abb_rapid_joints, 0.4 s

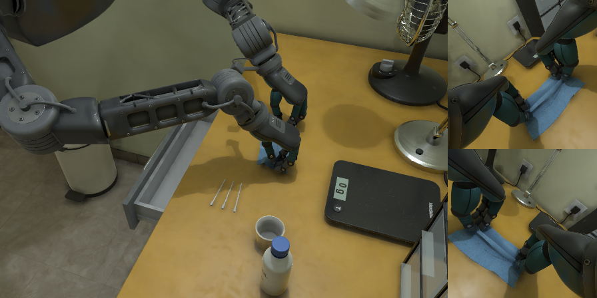R joints 68 28 -71 77 54 -59 28, 682 -88 916, 0 2 -100, 93 37 1, 0, tips 15 37 125, 22 50 126, 4 49 126, -13 47 122. L joints 59 18 -62 84 28 -79 57, 649 32 919, 2 -3 -100, -100 -2 -2, 3, tips 15 -37 124, 21 -54 126, 4 -55 125, -12 -56 122. Torso joints 332. Base. Camera 865 -679 1561, -34 62 -71, 88 48 0
T_ROB_R: MoveAbsJ [67.9,28.0,-71.2,76.9,53.8,-58.6,28.0], vmax, fine, tool0;
T_ROB_R: g_MoveTo 0.0;
T_ROB_R: Set_thumb [15.4,37.5,124.9];
T_ROB_R: Set_index [22.0,50.2,125.6];
T_ROB_R: Set_middle [4.2,48.7,125.7];
T_ROB_R: Set_ring [-12.8,47.4,122.0];
T_ROB_L: MoveAbsJ [58.9,17.7,-61.8,83.6,27.5,-79.0,56.6], vmax, fine, tool0;
T_ROB_L: g_MoveTo 2.8;
T_ROB_L: Set_thumb [14.9,-36.6,124.3];
T_ROB_L: Set_index [20.8,-53.7,125.7];
T_ROB_L: Set_middle [3.9,-55.1,125.4];
T_ROB_L: Set_ring [-12.4,-55.5,121.8];
Set_torso [332.2];
Set_base [0.0,0.0,0.0];

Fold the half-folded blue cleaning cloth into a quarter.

T_ROB_R: MoveAbsJ [67.5,28.1,-71.3,77.0,53.8,-58.5,28.1], vmax, fine, tool0;
T_ROB_R: Set_thumb [16.3,51.3,120.3];
T_ROB_R: Set_index [20.5,41.3,121.8];
T_ROB_R: Set_middle [4.8,44.4,123.6];
T_ROB_R: Set_ring [-12.8,47.3,122.0];
T_ROB_L: MoveAbsJ [58.7,17.6,-61.9,83.6,27.4,-78.9,56.7], vmax, fine, tool0;
T_ROB_L: g_MoveTo 0.0;
T_ROB_L: Set_thumb [14.9,-43.6,124.9];
T_ROB_L: Set_index [21.1,-46.8,124.9];
T_ROB_L: Set_middle [3.8,-46.4,125.6];
T_ROB_L: Set_ring [-12.5,-47.3,121.8];
